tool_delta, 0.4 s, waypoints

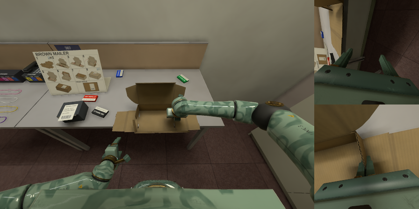R 109 576 358, -1 94 34, 100 0 1, 2. L -222 632 191, -2 65 76, 1 76 -65, 80. Base. Head 0 52. Camera 1343, 0 78 62, 100 0 0

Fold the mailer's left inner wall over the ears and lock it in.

R495501510500499501498 L501474532502500500500 B500500500
